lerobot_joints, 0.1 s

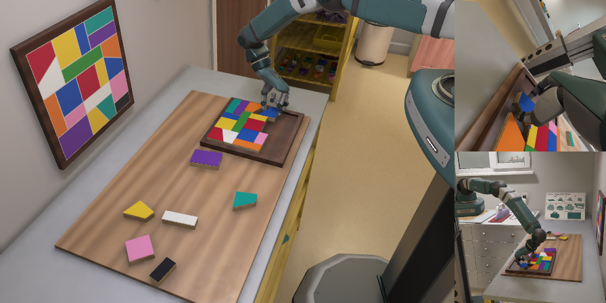R joints 49 84 50 87 153, 393 -376 45, 13 26 -96, -89 46 0, 22, tips 15 21 125, 15 71 125, 6 45 65. Torso joints 763. Base. Camera 492 621 746, 3 -75 -66, -100 -5 0
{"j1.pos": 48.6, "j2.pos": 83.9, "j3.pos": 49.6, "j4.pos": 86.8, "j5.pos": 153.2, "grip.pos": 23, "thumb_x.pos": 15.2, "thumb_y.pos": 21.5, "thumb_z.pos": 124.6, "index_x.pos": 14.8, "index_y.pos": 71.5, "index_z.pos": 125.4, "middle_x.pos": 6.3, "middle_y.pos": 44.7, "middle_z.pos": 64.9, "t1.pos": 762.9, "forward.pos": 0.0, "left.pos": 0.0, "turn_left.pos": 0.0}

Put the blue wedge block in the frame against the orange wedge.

{"j1.pos": 48.7, "j2.pos": 84.1, "j3.pos": 49.4, "j4.pos": 86.7, "j5.pos": 153.2, "grip.pos": 22, "thumb_x.pos": 15.2, "thumb_y.pos": 20.5, "thumb_z.pos": 124.6, "index_x.pos": 14.8, "index_y.pos": 72.5, "index_z.pos": 125.4, "middle_x.pos": 6.4, "middle_y.pos": 44.8, "middle_z.pos": 64.8, "t1.pos": 763.0, "forward.pos": 0.0, "left.pos": 0.0, "turn_left.pos": 0.0}
